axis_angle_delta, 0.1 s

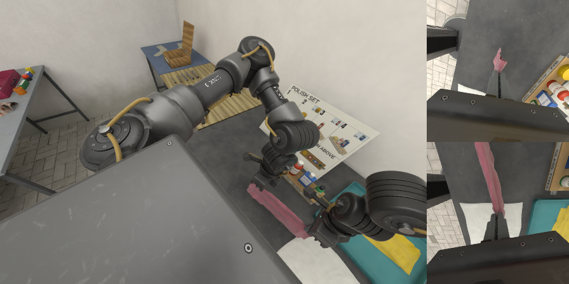R 390 -80 166, 0 1 -100, 100 7 0, 3. L 377 117 165, 0 -1 -100, 100 6 0, 2. Base. Camera 97 59 709, 39 49 -78, 79 -62 0

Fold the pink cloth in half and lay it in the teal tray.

right position: 0.0 -0.1 -0.2; rotation: -0.99 -0.12 0.01 0.5; gripper: 0.1
left position: 0.0 0.2 -0.2; rotation: 0.97 0.21 -0.09 0.4; gripper: 0.3
base: 0.6 0.0 -0.9
